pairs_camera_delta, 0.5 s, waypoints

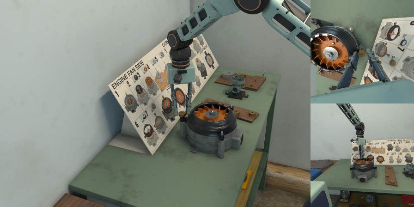R 100 21 1306, 6 87 50, -100 9 -4, 32. Base. Camera 807, -6 -87 -50

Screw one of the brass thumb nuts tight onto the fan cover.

position x=+0 y=+0 z=+0 rotation rx=-3.6 ry=-52.4 rz=-30.1 | base forward=+0 left=+0 turn_left=+0.0
